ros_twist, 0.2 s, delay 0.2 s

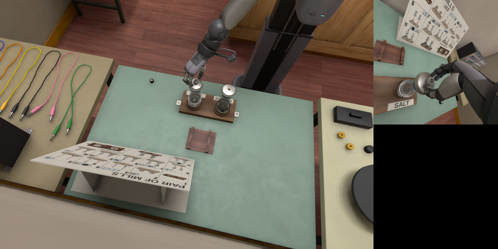R 496 -424 197, -2 1 -100, 75 -66 -2, 30, tips 12 18 104, 20 61 105, 5 60 105, -8 34 55. Base. Camera 992 -359 897, -40 -7 -91, -21 98 2

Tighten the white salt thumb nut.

twist: {linear: {x: 0.002, y: 0.003, z: 0.000}, angular: {x: 0.06, y: -0.02, z: 1.33}}
gripper: {position: 0.030}
thumb: {thumb_x: 0.000, thumb_y: 0.000, thumb_z: 0.000}
index: {index_x: 0.000, index_y: 0.000, index_z: 0.000}
middle: {middle_x: 0.000, middle_y: 0.000, middle_z: 0.000}
ring: {ring_x: 0.000, ring_y: 0.000, ring_z: 0.000}
cmd_vel: {linear: {x: 0.000, y: 0.000}, angular: {z: 0.00}}
